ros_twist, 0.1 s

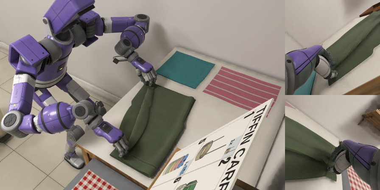R 660 -258 850, 32 0 -95, 95 0 32, 22, tips 15 29 124, 21 65 125, 4 66 125, -13 66 122. L 526 141 851, 29 0 -96, -96 0 -29, 22, tips 15 -29 124, 21 -65 125, 4 -65 125, -12 -66 122. Base. Camera 1114 -729 1744, -43 60 -68, 83 56 -3

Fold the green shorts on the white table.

right_twist: {linear: {x: -0.052, y: 0.001, z: -0.005}, angular: {x: 0.00, y: 0.27, z: 0.00}}
right_gripper: {position: 0.022}
right_thumb: {thumb_x: 0.000, thumb_y: 0.000, thumb_z: 0.000}
right_index: {index_x: 0.000, index_y: 0.011, index_z: 0.000}
right_middle: {middle_x: 0.000, middle_y: 0.000, middle_z: 0.000}
right_ring: {ring_x: 0.000, ring_y: 0.000, ring_z: 0.000}
left_twist: {linear: {x: -0.041, y: 0.001, z: 0.000}, angular: {x: 0.00, y: 0.26, z: 0.00}}
left_gripper: {position: 0.023}
left_thumb: {thumb_x: 0.000, thumb_y: 0.000, thumb_z: 0.000}
left_index: {index_x: 0.000, index_y: 0.000, index_z: 0.000}
left_middle: {middle_x: 0.000, middle_y: 0.000, middle_z: 0.000}
left_ring: {ring_x: 0.000, ring_y: 0.000, ring_z: 0.000}
cmd_vel: {linear: {x: 0.000, y: 0.000}, angular: {z: 0.00}}
